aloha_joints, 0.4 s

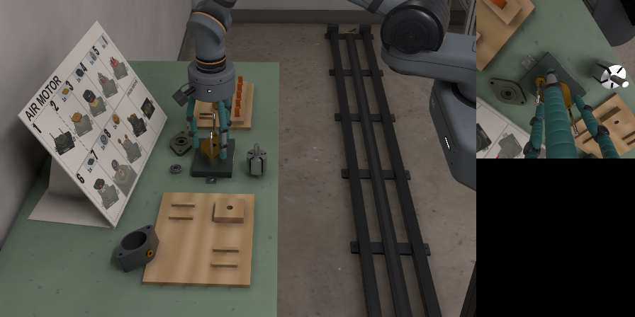R joints 18 1 57 95 -8 33 63, 589 -180 42, 0 0 -100, -100 1 0, 74. Torso joints 880. Base. Camera 452 998 874, 6 -80 -60, -100 -6 -2
[0.321, 0.010, 0.991, 1.654, -0.147, 0.574, 1.104, 0.57, 0.880, 0.000, 0.000, 0.000]

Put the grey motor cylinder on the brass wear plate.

[0.321, 0.009, 0.902, 1.673, -0.169, 0.655, 1.083, 0.57, 0.880, 0.000, 0.000, 0.000]
